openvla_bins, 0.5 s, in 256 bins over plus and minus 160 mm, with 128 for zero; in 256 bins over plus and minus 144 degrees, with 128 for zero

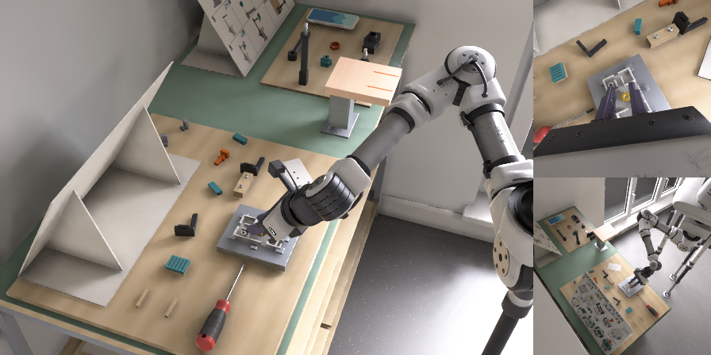R -16 92 1245, -55 26 79, 57 -57 59, 24. Base. Camera 1841, 0 -72 -70

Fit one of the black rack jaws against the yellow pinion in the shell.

72 117 124 128 115 118 55 128 128 128
